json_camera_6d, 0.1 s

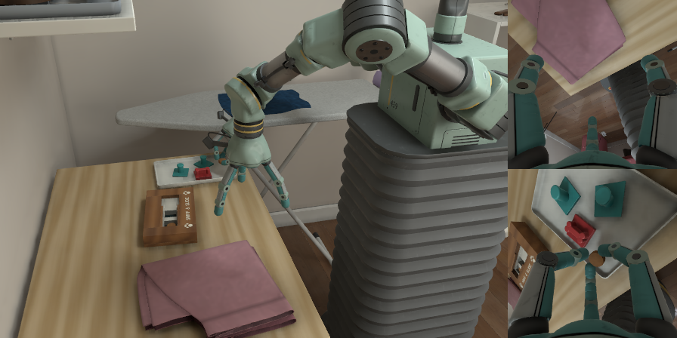R -108 -35 1558, -48 82 29, 82 32 47, 20, tips 0 -15 143, 18 7 145, -19 7 145. L -12 58 1026, 0 88 48, -21 -47 86, 142, tips 0 82 147, 71 -41 147, -71 -41 147. Base. Camera 1568, 1 -87 -49
{"right": {"position": [-0.108, -0.035, 1.558], "rotation": [-0.292, -0.467, 0.834, 0.824, 0.319, 0.467], "gripper": 0.020, "thumb": [0.000, -0.015, 0.143], "index": [0.018, 0.007, 0.145], "middle": [-0.019, 0.007, 0.145]}, "left": {"position": [-0.012, 0.058, 1.026], "rotation": [-0.978, 0.097, -0.185, -0.209, -0.474, 0.855], "gripper": 0.142, "thumb": [0.000, 0.082, 0.147], "index": [0.071, -0.041, 0.147], "middle": [-0.071, -0.041, 0.147]}, "base": [0.000, 0.000, 0.000]}

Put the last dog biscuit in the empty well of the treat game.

{"right": {"position": [-0.133, -0.025, 1.503], "rotation": [-0.262, -0.471, 0.842, 0.832, 0.332, 0.444], "gripper": 0.006, "thumb": [0.000, -0.014, 0.143], "index": [0.009, 0.006, 0.141], "middle": [-0.009, 0.005, 0.141]}, "left": {"position": [-0.012, 0.058, 1.026], "rotation": [-0.978, 0.096, -0.185, -0.208, -0.475, 0.855], "gripper": 0.142, "thumb": [0.000, 0.082, 0.147], "index": [0.071, -0.041, 0.147], "middle": [-0.071, -0.041, 0.147]}, "base": [0.000, 0.000, 0.000]}
